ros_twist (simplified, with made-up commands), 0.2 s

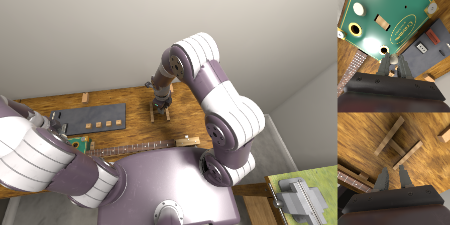R 396 -30 108, 0 0 -100, 80 -60 0, 31. L 302 458 123, 0 -1 -100, 87 49 0, 24. Base. Camera 7 -7 785, 47 -7 -88, -14 -99 0

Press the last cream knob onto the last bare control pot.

right_twist: {linear: {x: 0.000, y: 0.000, z: 0.000}, angular: {x: 0.00, y: 0.00, z: 0.00}}
right_gripper: {position: 0.031}
left_twist: {linear: {x: -0.246, y: 0.133, z: 0.002}, angular: {x: 0.00, y: 0.00, z: 0.00}}
left_gripper: {position: 0.000}
cmd_vel: {linear: {x: 0.000, y: 0.000}, angular: {z: 0.00}}
